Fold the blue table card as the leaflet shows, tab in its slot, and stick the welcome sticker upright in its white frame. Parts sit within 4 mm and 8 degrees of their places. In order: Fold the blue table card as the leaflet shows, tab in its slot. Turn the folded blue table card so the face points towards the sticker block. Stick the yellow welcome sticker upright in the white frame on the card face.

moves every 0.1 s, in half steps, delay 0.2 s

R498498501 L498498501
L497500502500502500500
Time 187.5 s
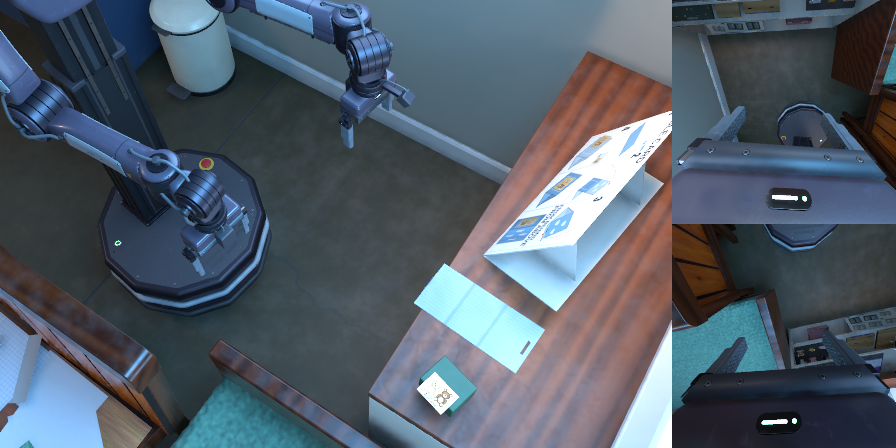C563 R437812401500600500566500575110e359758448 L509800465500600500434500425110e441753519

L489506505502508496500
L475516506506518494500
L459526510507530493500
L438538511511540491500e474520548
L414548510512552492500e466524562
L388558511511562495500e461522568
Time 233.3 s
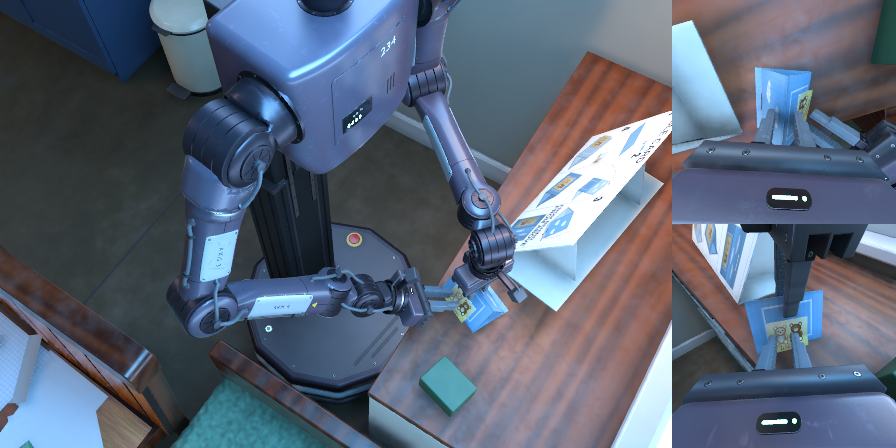C563 R552850389587548514524485404020e440767357 L564845391500600500414500450025e534777476

R504504507
hold
hold
R498498501500500500480
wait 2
R501500502
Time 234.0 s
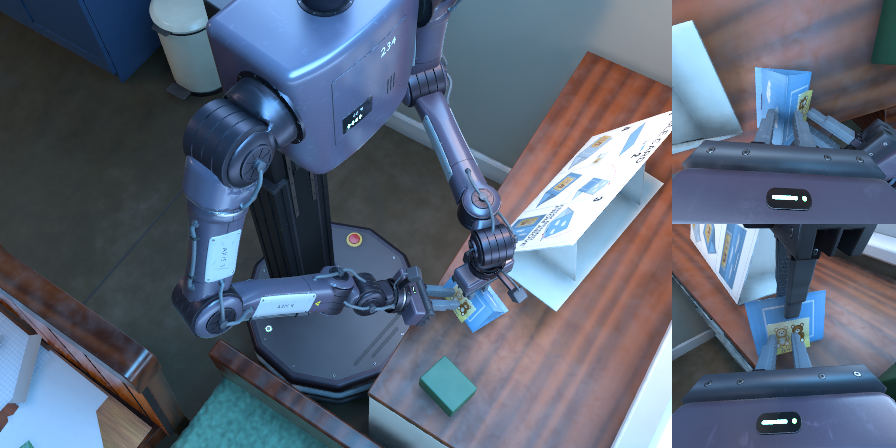C563 R554851390587548514523485404020e442767357 L564845391500600500414500450025e534777476

hold
hold
hold
hold
hold
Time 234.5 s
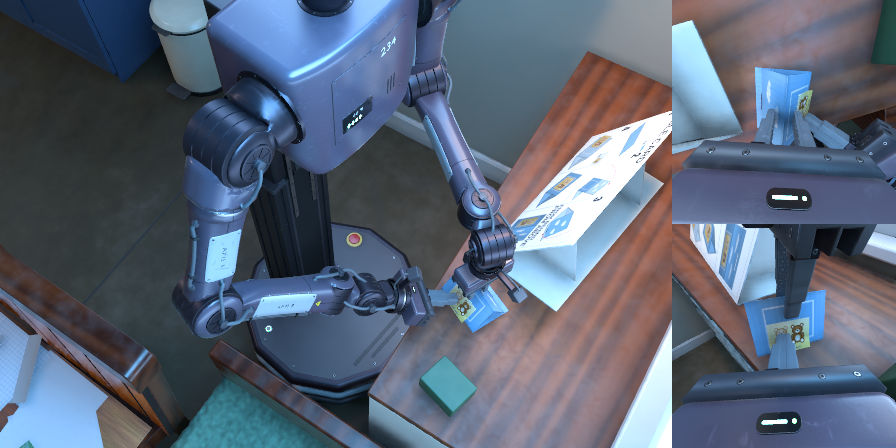C563 R554851390587548514523485404000e442768357 L564845391500600500414500450025e534777476

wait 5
R490496499500496500526
R483494499500490500500
R483498506503482501500
R488504515504478502500
R495508515505478504500
R498508511505478504500
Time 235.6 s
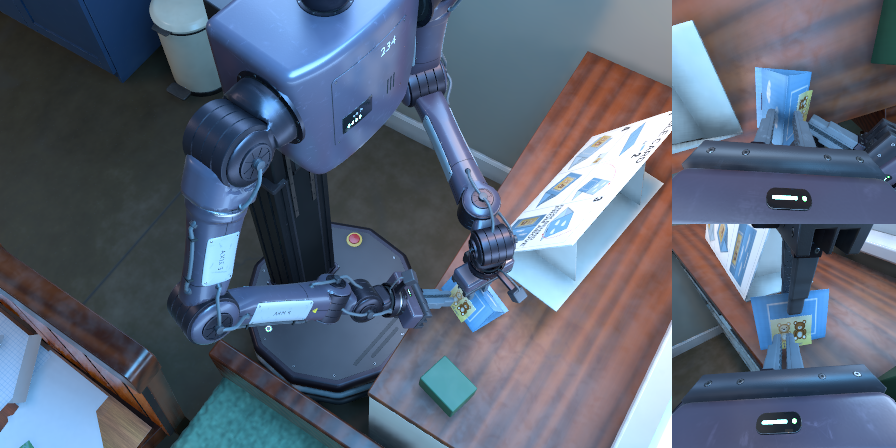C563 R551851390585548522532486406013e441766354 L564845391500600500414500450025e534777476

R500508507504482502500
R503506505501488502500
R505506504501494502500
R507506503
R507504500
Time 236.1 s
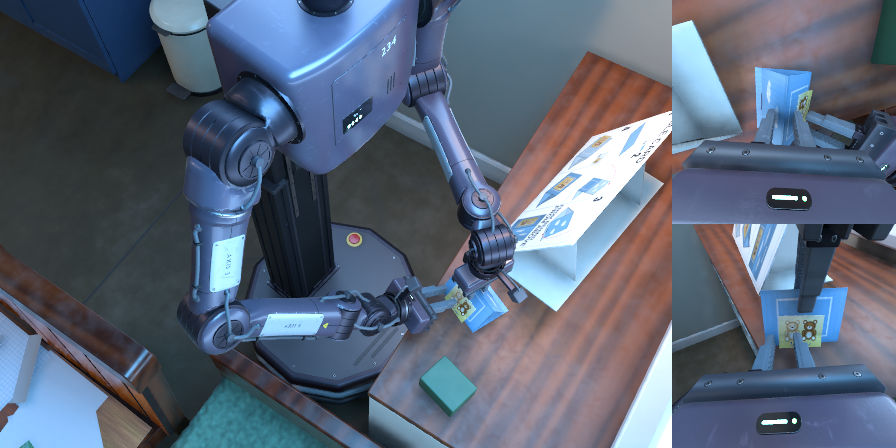C563 R551853392579549537547490412026e446764349 L564845391500600500414500450025e534777476

R506502498
R504500495
R506500491
R506498494495502503500
R503498493488504508500
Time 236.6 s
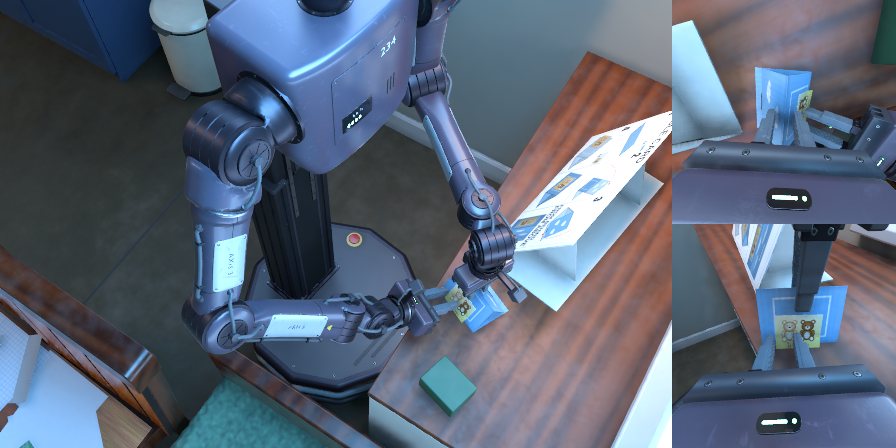C563 R552854392578549537547491412026e447765350 L564845391501600500414500450025e534777476

R500496493482508509500
R497494492480512510500e496494493
R496494491480516510500e499494491
R495494489484516508500
R498496489489512505500
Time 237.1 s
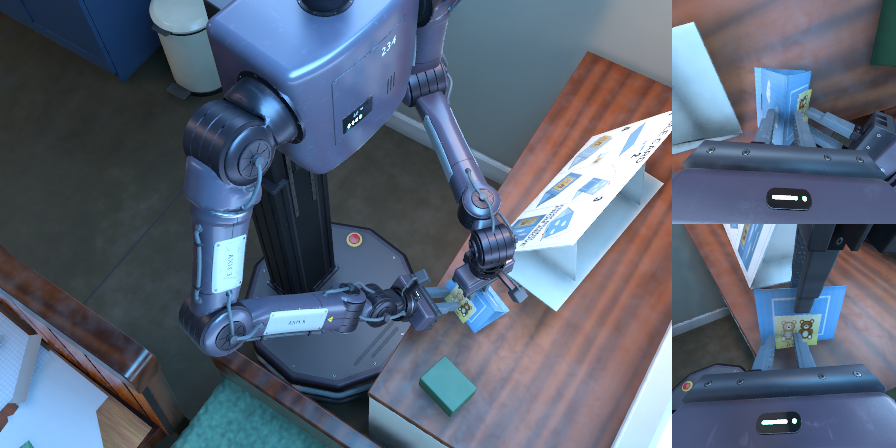C563 R552853391576560526543484411026e447764348 L564844391501600499414500449025e534777476

R499498498
hold
hold
hold
hold
R497498509510494493500
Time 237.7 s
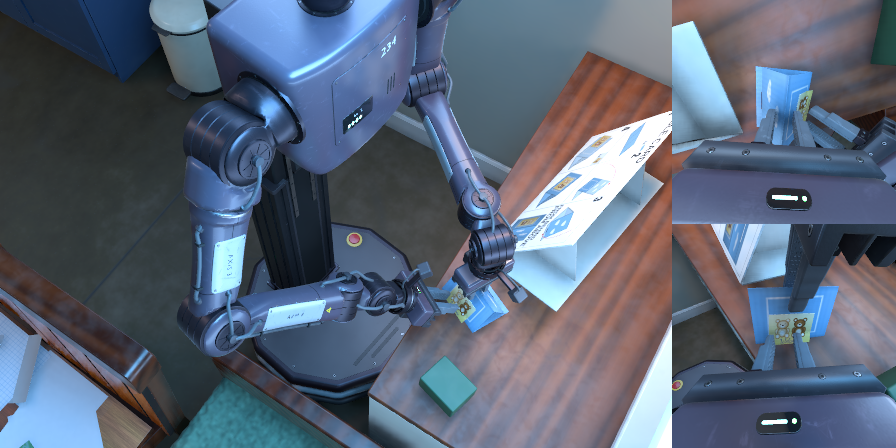C563 R552853389575564517538479410026e446764348 L564844391501600500414500450024e534777476

R494496516520488487500
R495500515524486485500
R501504513524486485500
R505504508515492490500
R505504504
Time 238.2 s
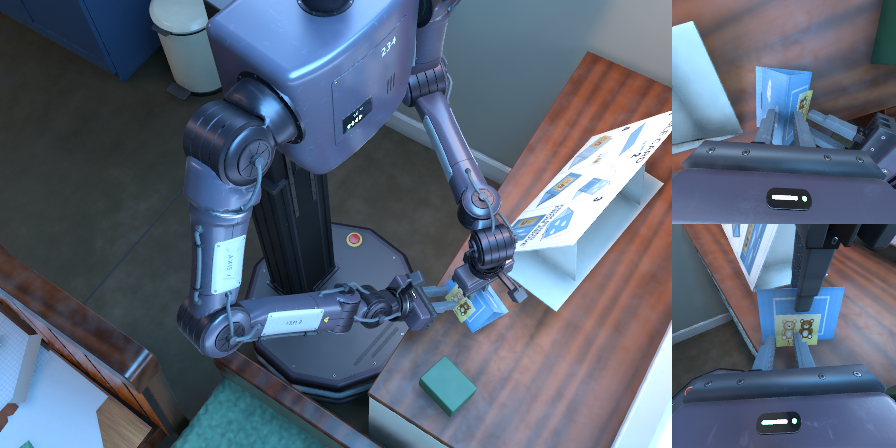C563 R551853392579553531543488411026e446763348 L564844391501600500414500450024e534777476

R504502500
R505500497
R504500495
R504500495
hold
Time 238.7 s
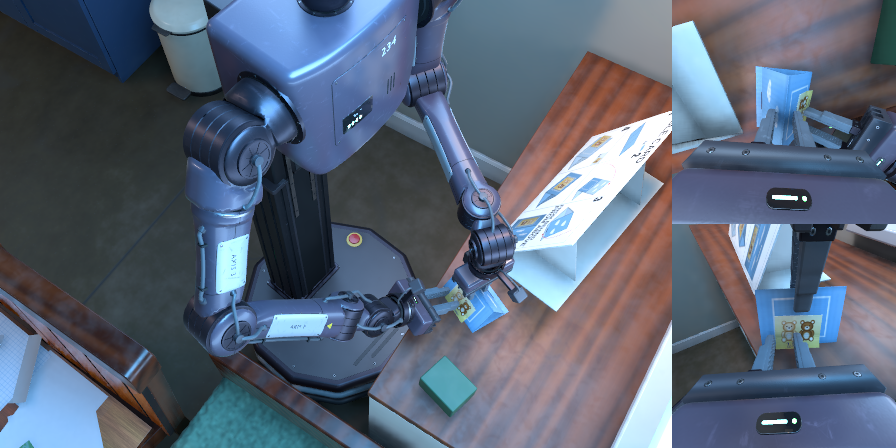C563 R552854392579549536545491411026e448764348 L564844391501600500414500450024e534777476

R502498496
R502498496
hold
hold
hold
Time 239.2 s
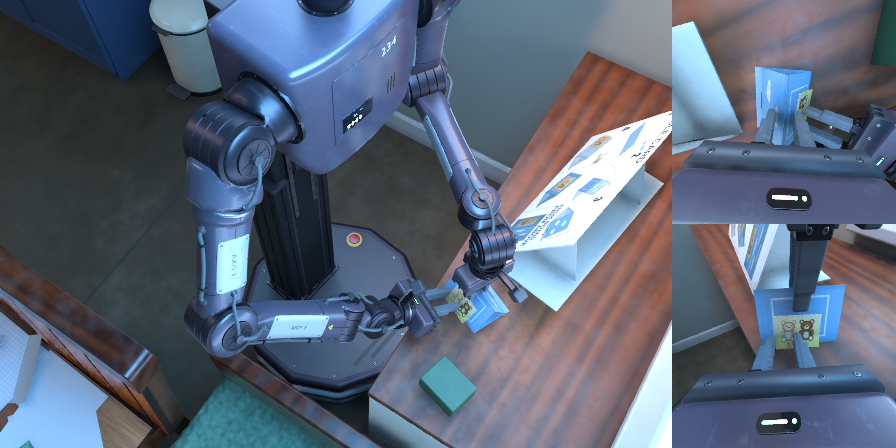C563 R553854391579550536546491411026e449764348 L564844391501600499414500449025e534777476

R502498496
R501498494496500500500
R501496494494502502500
hold
R501498497
hold
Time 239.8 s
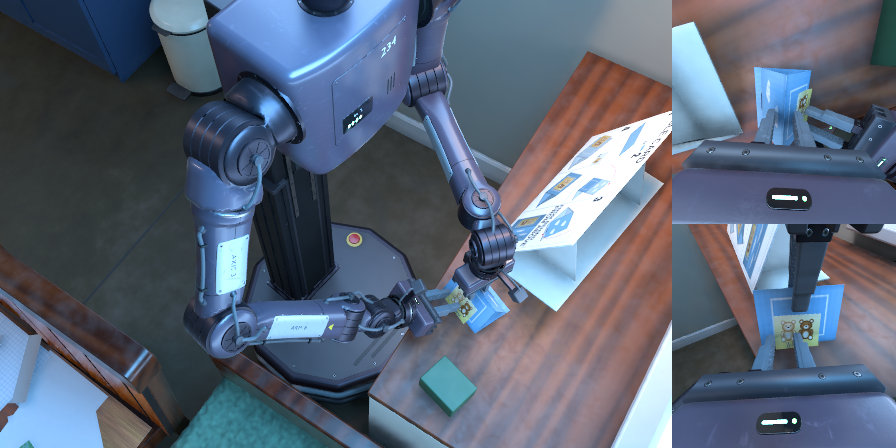C563 R553854391579551535545490412026e449764348 L564844391501600499414500449025e534777476

hold
hold
L496504505500502500500
R501498497497500499500 L496506505500504500500
R501498497494500502500 L496506505501504502500
R501496494491498501500
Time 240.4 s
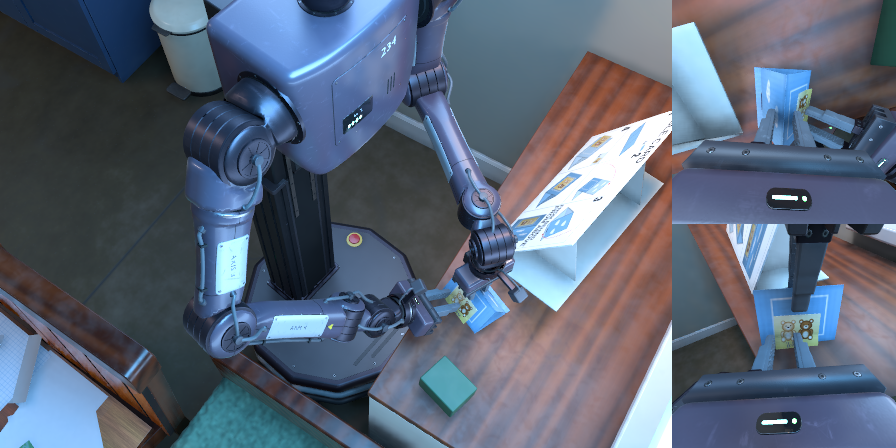C563 R553854391579551534545490411026e448764348 L564844391501600499414500450025e535777476

R501496494488496503500
R501496494486498504500
R500496493484500505500
R500496493484502505500
R500498493
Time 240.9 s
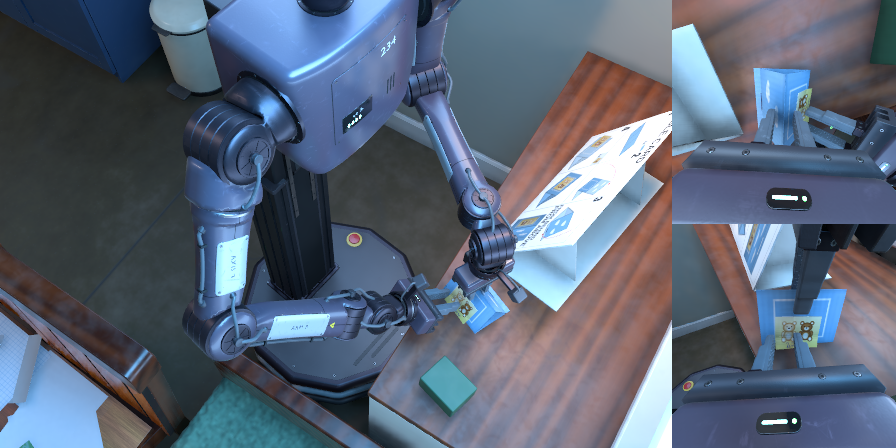C563 R552853391576556533548484414026e449762346 L564844391501600499413500451025e534777476

hold
R503500493497502499500
hold
hold
R502498492496502500500
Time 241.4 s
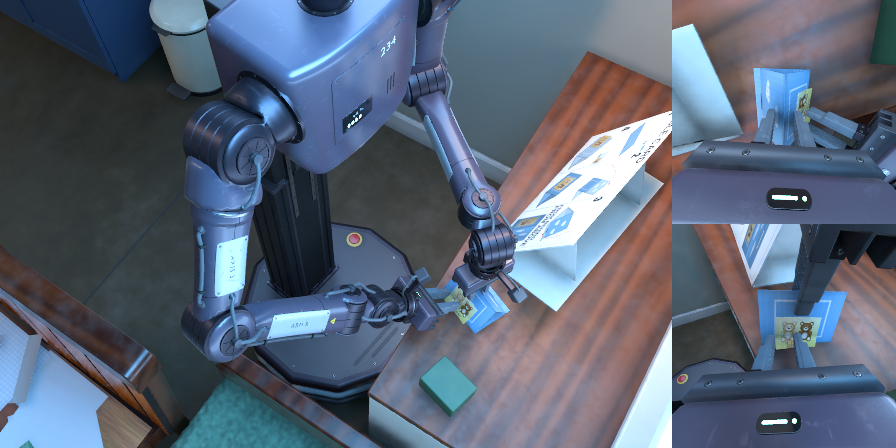C563 R552853390575560529548481415026e448762345 L564844391501600499413500451025e534777476

R502498492493500500500e508494490
R501498490491500501500e513492487
R500500488491502504500e509492487
hold
hold
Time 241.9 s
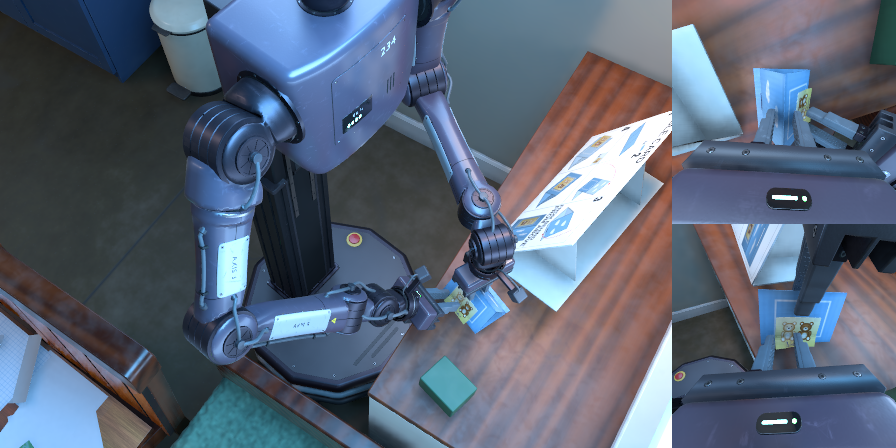C563 R552853390574561527549478416026e450761344 L564844391501600499413500451025e534777476

R501498494
hold
hold
R504500495503492505500
R505500497509484511500
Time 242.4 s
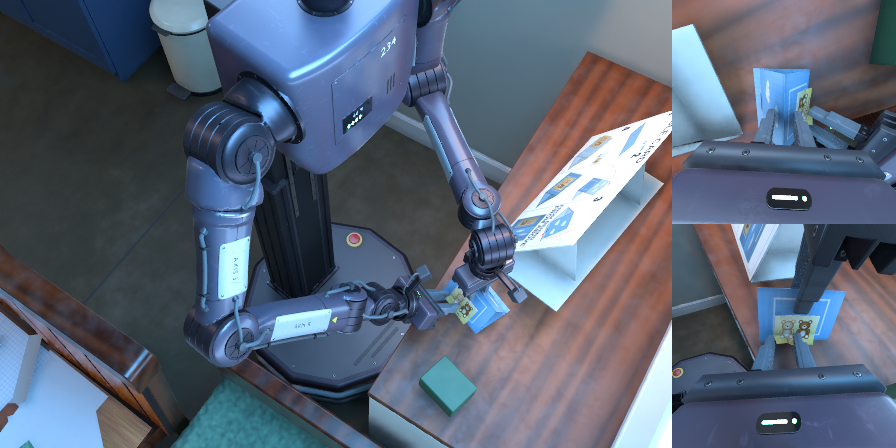C563 R552853389573563526549477416026e450761343 L564844391501600499413500451025e534777476

R505500497511480514500
R505502497510482512500
R505502497508486509500
R503500498504492507500
R501500502502496503500
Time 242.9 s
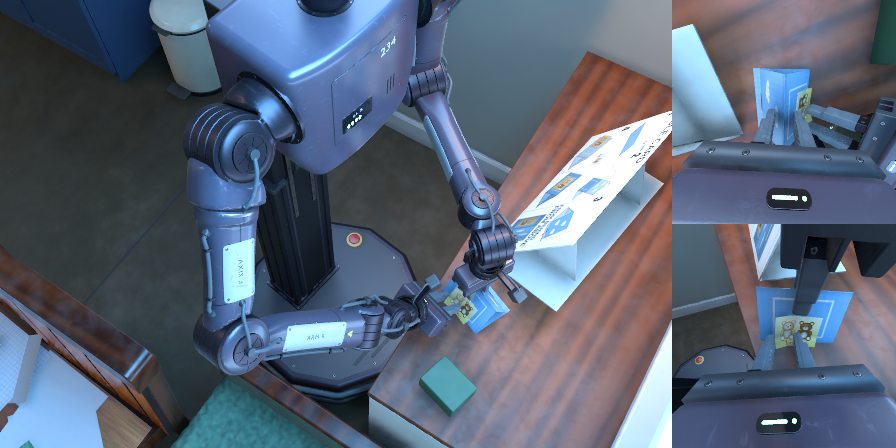C563 R552853389563566541562489422026e455758339 L564844391501600499413500451025e534777476

hold
hold
R499498503500500500474
hold
hold
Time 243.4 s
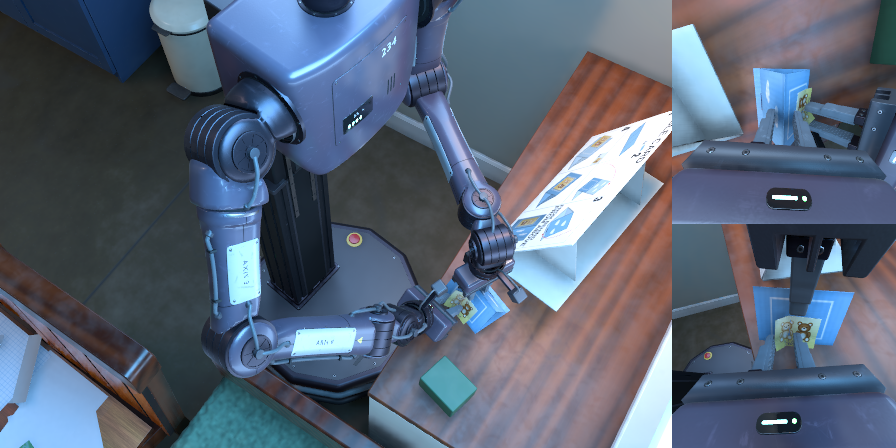C563 R553853388559567545565493425026e458757338 L564844391501600499413500451025e534777476

hold
hold
hold
hold
hold
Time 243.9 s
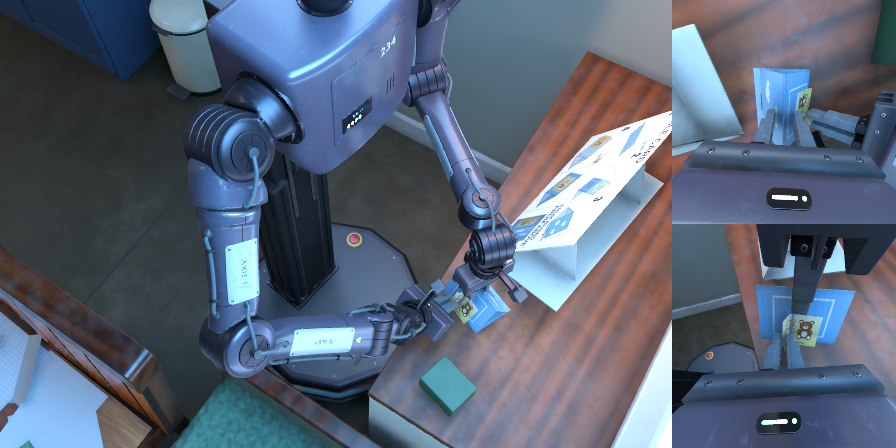C563 R552852388559567545565493424001e457756337 L564844391501600499413501451025e535777476

hold
R500506512
R498506516
hold
R498506516
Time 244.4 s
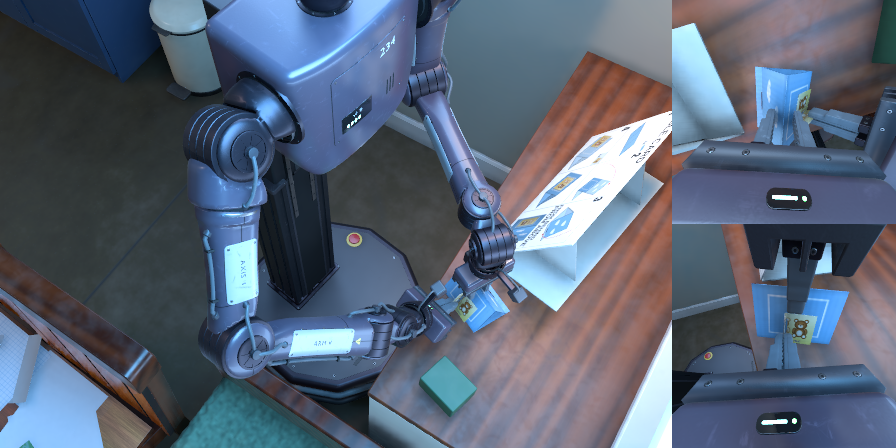C563 R552852388559567545565493424001e457756337 L564844391501600500413501451025e535777476

hold
hold
hold
R498502508505502504500
R499500503509506506500
R497498499512508507500
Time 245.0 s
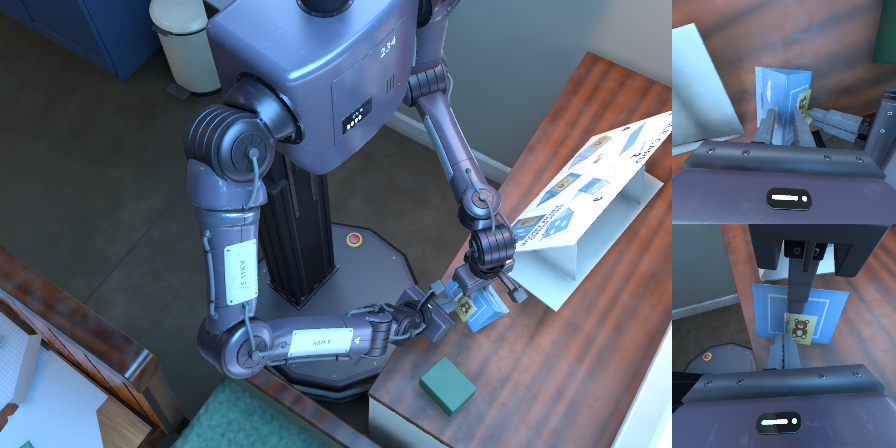C563 R552852388560567544564493424001e456757338 L564844391501600500413501451025e535777476

R494496499512506507500
R493494497509506506500
R494492494505504504500
R495492492504502502500
R495494492
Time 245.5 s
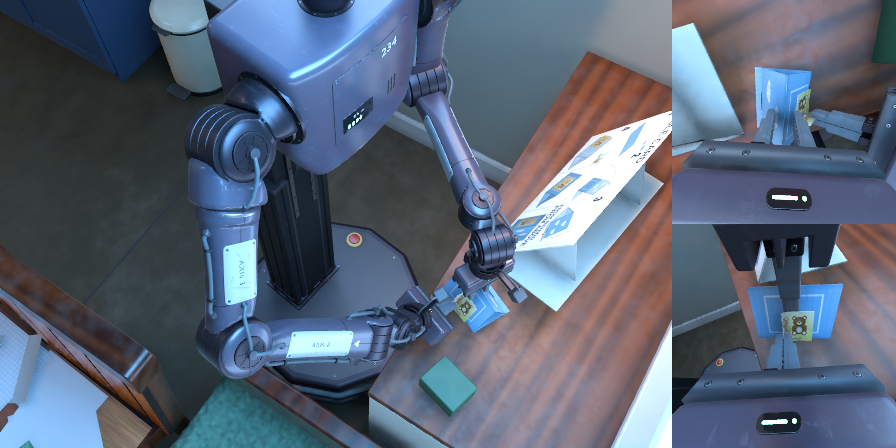C563 R551852387559566547559504419000e455756337 L564845391501600500413501451025e535777476

R496494491
R496494491
hold
hold
hold
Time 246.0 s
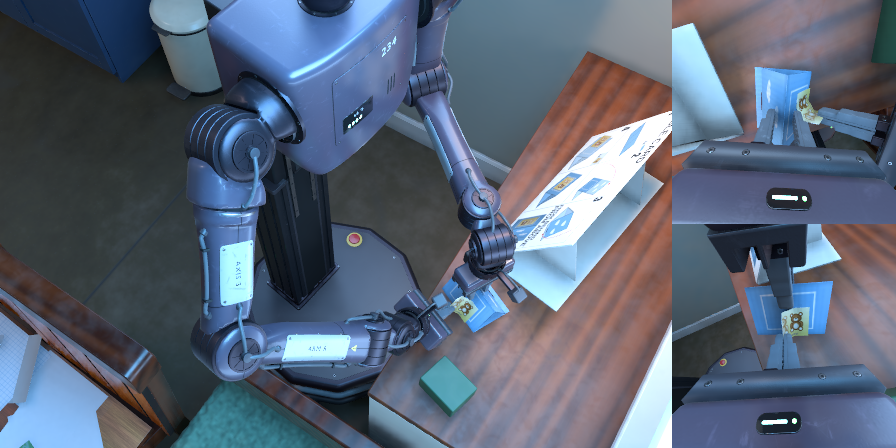C563 R550850384559566547558506419000e454755336 L564845391501600499413500451025e535777476

hold
hold
R497498499
R495496496
R491494494499502498500
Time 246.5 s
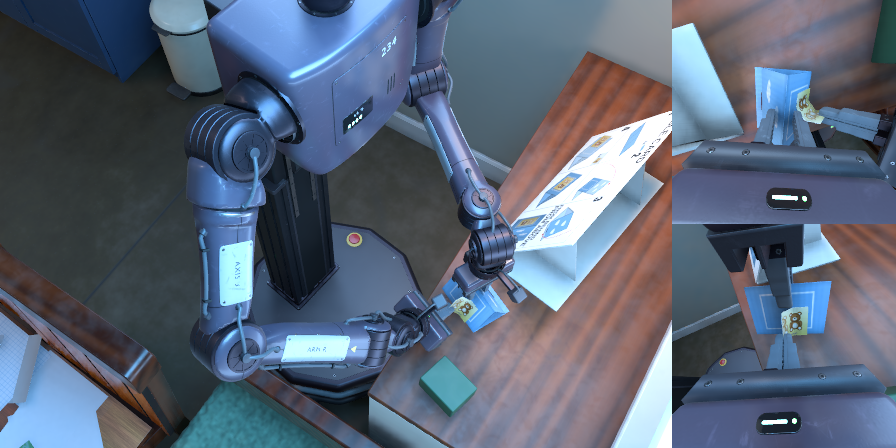C563 R550850384559566547558506419000e454755336 L564845391501600499413500451025e535777476

R491492494496504498500
R490492495493512497500
R488492493490520495500 L497502502
R486492493486526493500 L497498502
R489490490484530489500 L500496500
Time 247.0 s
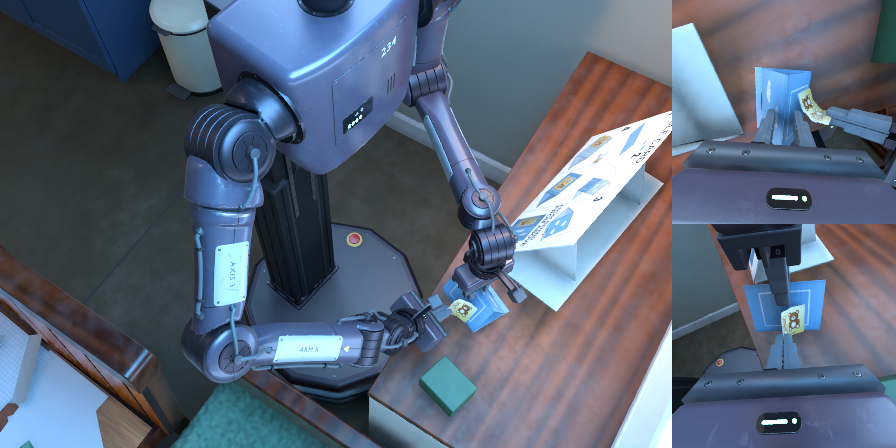C563 R548849382562566543555503416000e450754335 L564845391501600500413500451025e535777476

R492490491482530490500 L502494499
R495492492482528490500 L502494499500500500504
R498496497488518493500
R498498501496508498500 L502498499
R502498499493512497500 L510498486500498500500
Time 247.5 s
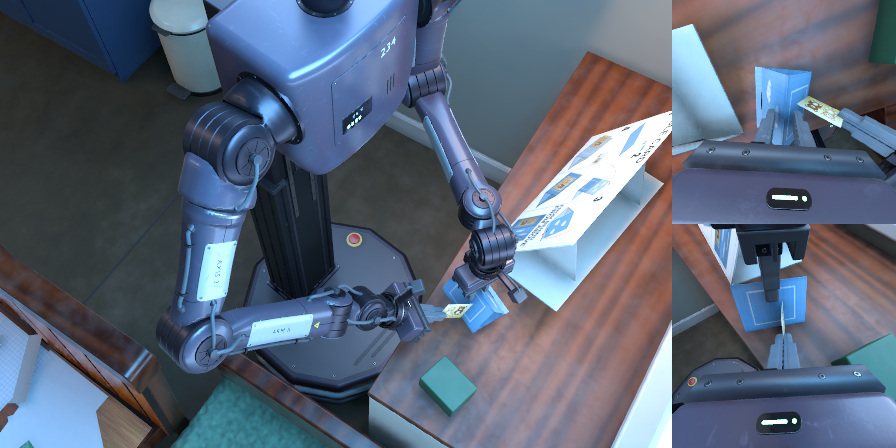C563 R546846379575565515531486406000e440756340 L564844391500600500413500451025e534777476

R503498498490518495500 L518496472
R504494502490518495500 L523496461500498500500
R507490503492514495500 L523498459
R508486505 L518502469
R508482505 L511506484
